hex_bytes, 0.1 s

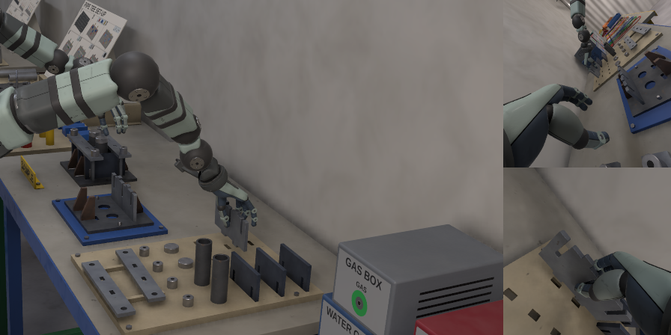R -1 711 1665, 0 100 1, 88 -1 48, 3, tips 13 35 104, 18 51 104, 3 51 102, -10 90 102. L -324 625 2033, 25 94 -23, -70 34 63, 50, tips 13 -8 104, 20 -70 105, 5 -71 106, -8 -34 55. Base. Camera 1645, 2 33 94, 100 -7 0

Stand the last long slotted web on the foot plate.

8FB749771800800800FFF8008008008008008008008008008008008008048047FC80080080061D800800800800800800800800800800800800800800800
